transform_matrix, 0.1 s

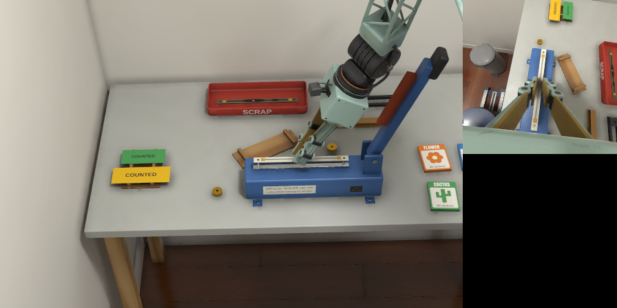R 469 -560 123, 44 1 -90, -1 -100 -1, 15. Base. Camera 553 740 1486, 5 -69 -72, -100 -1 -5
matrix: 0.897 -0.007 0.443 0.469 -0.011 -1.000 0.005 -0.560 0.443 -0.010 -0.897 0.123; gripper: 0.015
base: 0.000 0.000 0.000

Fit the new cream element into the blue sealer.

matrix: 0.896 -0.008 0.443 0.469 -0.011 -1.000 0.004 -0.560 0.443 -0.008 -0.896 0.119; gripper: 0.011
